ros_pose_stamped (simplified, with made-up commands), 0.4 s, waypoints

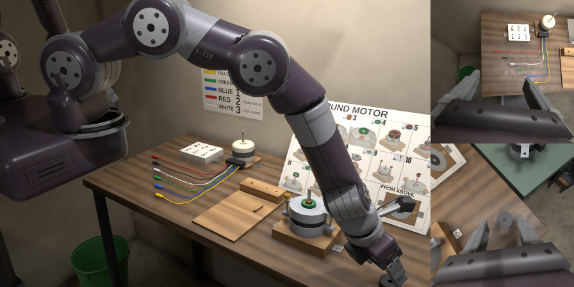R 367 -645 57, 46 -27 -85, -52 -85 -1, 60. L 402 255 293, 48 -11 -87, -22 -98 1, 94. Base. Camera -279 -745 571, 72 58 -37, 61 -79 -5
right_pose: {position: {x: 0.3667, y: -0.6449, z: 0.0572}, orientation: {x: 0.925, y: -0.262, z: 0.266, w: 0.068}}
right_gripper: {position: 0.0601}
left_pose: {position: {x: 0.4015, y: 0.2546, z: 0.2933}, orientation: {x: 0.960, y: -0.106, z: 0.256, w: 0.032}}
left_gripper: {position: 0.0940}
base: {forward: 0.0000, left: 0.0000, turn_left: 0.000}

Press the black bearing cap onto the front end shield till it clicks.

right_pose: {position: {x: 0.3642, y: -0.6510, z: 0.0476}, orientation: {x: 0.923, y: -0.265, z: 0.268, w: 0.072}}
left_pose: {position: {x: 0.4016, y: 0.2549, z: 0.2932}, orientation: {x: 0.960, y: -0.106, z: 0.257, w: 0.031}}
